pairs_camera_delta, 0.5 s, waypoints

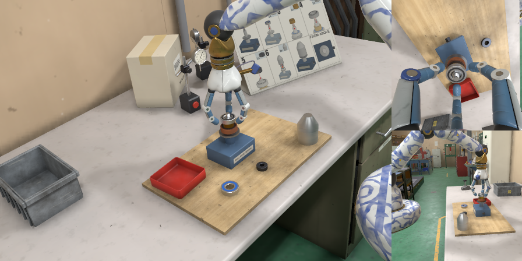R 87 -40 1160, 12 84 53, -15 54 -83, 54, tips 0 -35 146, 30 17 146, -30 18 147. Base. Camera 736, -12 -84 -53

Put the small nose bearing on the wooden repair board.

position x=+0 y=+0 z=+0 grip=-15 thumb thumb_x=+0 thumb_y=+7 thumb_z=+0 index index_x=-7 index_y=-4 index_z=+0 middle middle_x=+8 middle_y=-5 middle_z=+0 | base forward=+0 left=+0 turn_left=+0.0
